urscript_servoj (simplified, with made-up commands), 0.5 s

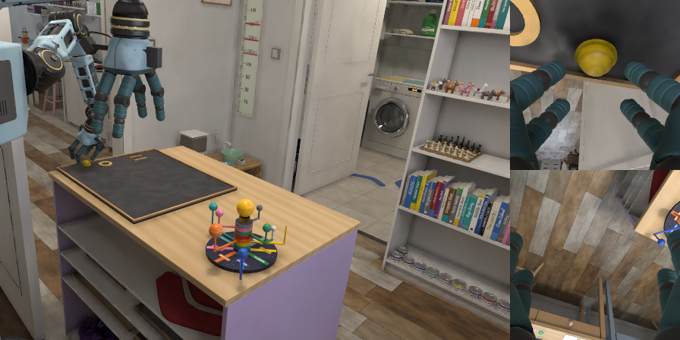R joints 128 4 -125 42 -43 100 121, 563 -94 1218, 0 0 -100, 0 100 0, 112, tips 19 -66 131, 19 66 131, -19 66 131, -19 -66 131. L joints 38 127 -122 109 -96 31 -118, -92 584 825, -40 8 -91, -20 -98 0, 46, tips 18 31 131, 19 -31 131, -19 -31 131, -19 31 131. Torso joints 723. Base. Camera 947 -688 1400, -24 90 -35, 95 29 9
right: servoj([2.2267, 0.0620, -2.1736, 0.7343, -0.7536, 1.7438, 2.1098])
right: rq_move(0)
right: set_thumb([0.019, -0.066, 0.131])
right: set_index([0.019, 0.066, 0.131])
right: set_middle([-0.019, 0.066, 0.131])
right: set_ring([-0.019, -0.066, 0.131])
left: servoj([0.6601, 2.2115, -2.1294, 1.8948, -1.6801, 0.5436, -2.0563])
left: rq_move(150)
left: set_thumb([0.018, 0.031, 0.131])
left: set_index([0.019, -0.031, 0.131])
left: set_middle([-0.019, -0.031, 0.131])
left: set_ring([-0.019, 0.031, 0.131])
set_torso([0.723])
set_base([0.000, 0.000, 0.0000])

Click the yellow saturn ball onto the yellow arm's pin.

left: servoj([0.6713, 2.1587, -2.1585, 1.8653, -1.6988, 0.5203, -2.0174])
left: set_middle([-0.019, -0.030, 0.131])
left: set_ring([-0.019, 0.032, 0.131])
set_base([0.000, 0.000, 0.0001])
